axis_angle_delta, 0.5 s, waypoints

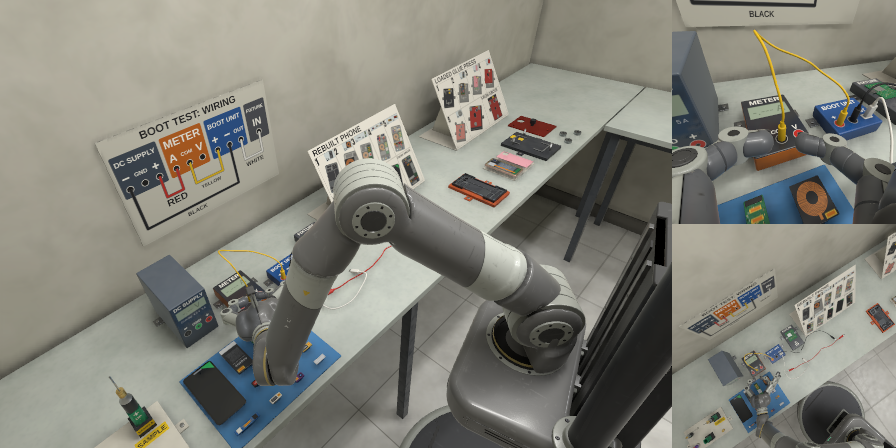R 673 122 916, 77 -56 -31, -59 -81 -1, 20, tips 0 -23 158, 30 125 157, 0 21 160, -30 125 157. Base. Camera 84 592 1721, 43 -64 -63, -85 -52 -6

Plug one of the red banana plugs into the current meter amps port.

position: -1.9 0.5 2.4; rotation: 0.52 0.38 -0.77 8.1; gripper: 2.1; thumb: 0.0 -0.1 -0.1; index: 0.0 -0.1 0.0; middle: 0.0 0.1 0.0; ring: 0.0 0.0 0.0
base: 0.0 0.0 0.0
